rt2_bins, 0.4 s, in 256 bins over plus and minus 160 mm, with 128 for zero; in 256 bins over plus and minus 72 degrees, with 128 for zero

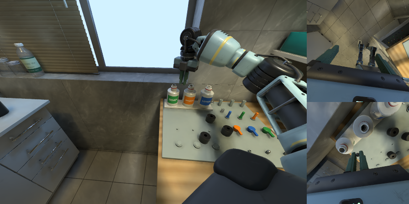R 568 -468 197, -1 1 -100, -93 -38 0, 10. L 362 236 351, 0 0 -100, 0 -100 0, 110. Base. Head -33 36. Camera 209 -47 456, 68 -44 -59, -54 -84 0

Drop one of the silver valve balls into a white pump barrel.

0 163 133 139 128 128 128 237 128 128 128 128 128 128 0 128 128 128 128 128
